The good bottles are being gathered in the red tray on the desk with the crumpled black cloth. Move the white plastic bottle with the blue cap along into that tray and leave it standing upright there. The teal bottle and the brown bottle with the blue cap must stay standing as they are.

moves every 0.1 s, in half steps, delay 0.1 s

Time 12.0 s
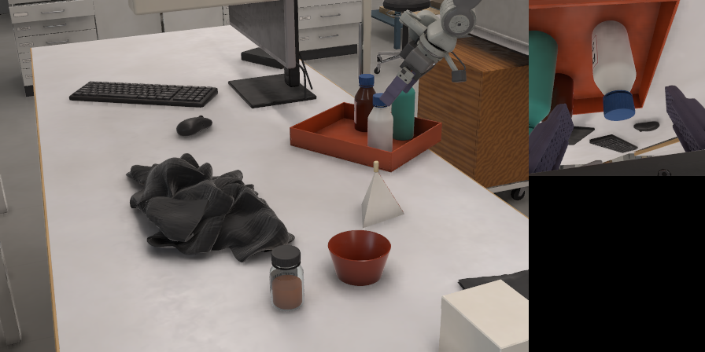C524 R568631640451582531447500415094e621511593

R523428488
R514450492
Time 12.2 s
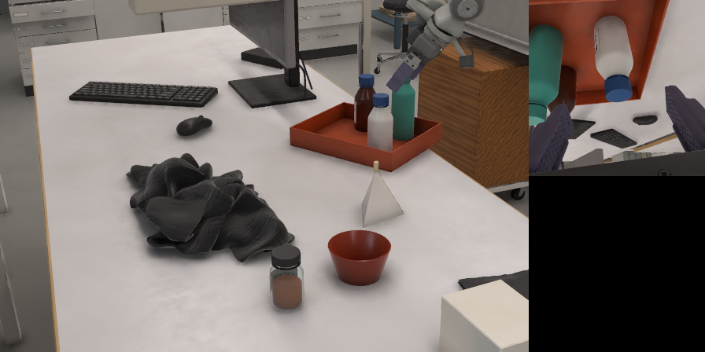C524 R571624639451582531447500415094e630505591

hold
hold
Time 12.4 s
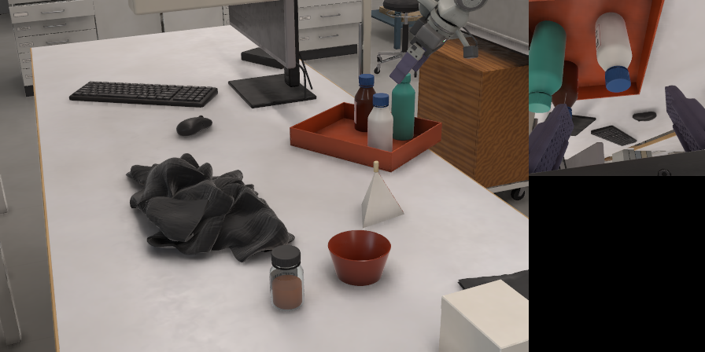C524 R572620638451582531447500415094e636502589

hold
hold
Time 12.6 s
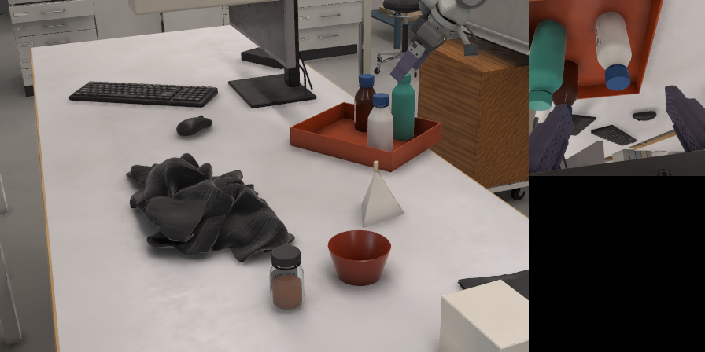C524 R572619638451582530447500415094e638502589

hold
hold
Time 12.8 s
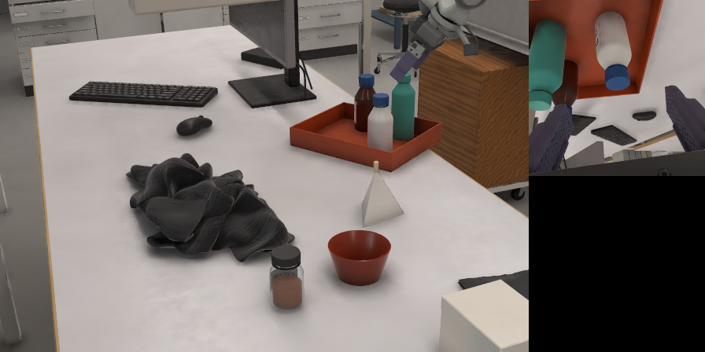C524 R572619638451582530447500415094e638502589

hold
hold
